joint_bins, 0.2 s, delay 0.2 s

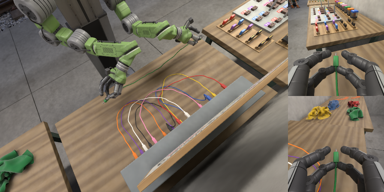R joints -33 -17 90 28 60 145 -58, 493 -177 126, 21 -84 -50, -97 -24 0, 20, tips 18 -18 147, 18 18 146, -18 9 144, -18 -9 143. L joints 5 -23 62 77 93 103 -68, 498 442 127, 25 84 -48, 95 -30 -4, 20, tips 18 18 147, 18 -18 146, -18 -9 143, -18 9 143. Torso joints 671. Base. Camera 875 -154 710, -40 19 -90, 59 80 -10

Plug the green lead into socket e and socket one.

130 139 117 135 150 99 130 41 128 128 128 128 128 128 128 128 128 128 128 128 127 134 128 126 150 111 114 41 128 128 128 128 128 128 128 128 128 128 128 128 128 128 128 128
